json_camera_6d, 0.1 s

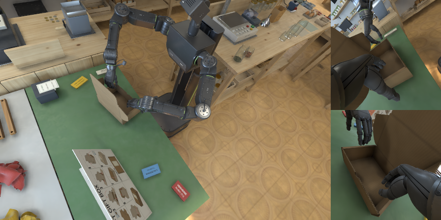R -330 -163 1123, 6 49 87, -29 84 -46, 13, tips 13 27 105, 17 53 106, 3 53 105, -10 53 102, -23 55 92. L -179 -14 1058, -12 47 87, 80 57 -20, 80, tips 13 6 104, 17 -88 104, 4 -86 105, -11 -85 102, -23 -82 89. Base. Camera 1036, 16 -52 -84
{"right": {"position": [-0.330, -0.163, 1.123], "rotation": [0.956, 0.224, -0.190, -0.288, 0.841, -0.458], "gripper": 0.013, "thumb": [0.013, 0.027, 0.105], "index": [0.017, 0.053, 0.106], "middle": [0.003, 0.053, 0.105], "ring": [-0.010, 0.053, 0.102], "little": [-0.023, 0.055, 0.092]}, "left": {"position": [-0.179, -0.014, 1.058], "rotation": [0.593, -0.670, 0.446, 0.796, 0.572, -0.199], "gripper": 0.080, "thumb": [0.013, 0.006, 0.104], "index": [0.017, -0.088, 0.104], "middle": [0.004, -0.086, 0.105], "ring": [-0.011, -0.085, 0.102], "little": [-0.023, -0.082, 0.089]}, "base": [0.000, 0.000, 0.000]}

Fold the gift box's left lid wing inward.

{"right": {"position": [-0.328, -0.118, 1.145], "rotation": [0.969, 0.246, -0.012, -0.227, 0.876, -0.425], "gripper": 0.013, "thumb": [0.012, 0.027, 0.105], "index": [0.017, 0.053, 0.106], "middle": [0.003, 0.052, 0.105], "ring": [-0.010, 0.052, 0.102], "little": [-0.023, 0.054, 0.092]}, "left": {"position": [-0.166, -0.010, 1.048], "rotation": [0.436, -0.814, 0.384, 0.894, 0.441, -0.081], "gripper": 0.081, "thumb": [0.013, 0.011, 0.103], "index": [0.017, -0.089, 0.104], "middle": [0.004, -0.089, 0.105], "ring": [-0.011, -0.090, 0.102], "little": [-0.023, -0.087, 0.087]}, "base": [0.000, 0.000, 0.000]}
